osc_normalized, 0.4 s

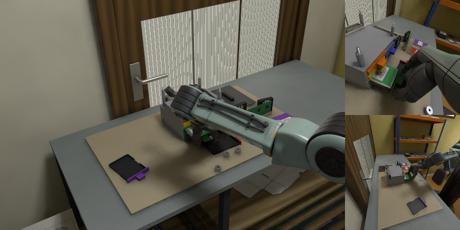R 651 181 53, 33 8 -94, 23 -97 0, 31, tips 19 22 149, 19 93 150, 7 52 90, -13 48 80. Base. Camera -113 491 654, 82 -22 -53, -29 -95 -6

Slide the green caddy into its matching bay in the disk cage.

[0.109, 0.025, 0.009, 0.000, 0.000, 0.000, 0.75, 0.009, 0.103, -0.013, 0.014, -0.077, -0.012, 0.007, -0.001, -0.026, 0.000, 0.000, -0.020, 0.000, 0.000, 0.000]
